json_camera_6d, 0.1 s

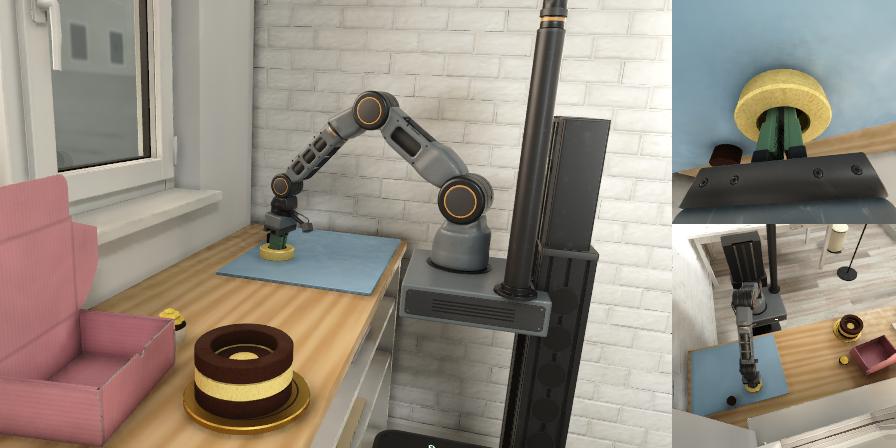R -173 65 1568, -19 94 29, -46 18 -87, 6. Base. Camera 475, 5 -97 -23
{"arm": {"position": [-0.173, 0.065, 1.568], "rotation": [0.868, 0.297, -0.398, -0.460, 0.179, -0.869], "gripper": 0.006}, "base": [0.000, 0.000, 0.000]}

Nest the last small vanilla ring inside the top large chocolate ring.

{"arm": {"position": [-0.173, 0.072, 1.570], "rotation": [0.868, 0.299, -0.398, -0.460, 0.179, -0.869], "gripper": 0.019}, "base": [0.000, 0.000, 0.000]}
